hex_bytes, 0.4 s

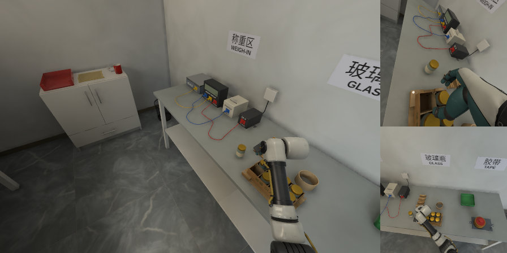R 328 580 449, 0 100 0, 6 0 100, 62, tips 15 8 124, 24 85 126, 7 85 126, -10 41 62, -22 40 56. Base. Camera 705, 0 65 76, 100 0 0

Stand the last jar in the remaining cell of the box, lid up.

9F1C818318138147405CF7FF80E8008008008008008008008017FE81C7FD801812800800800
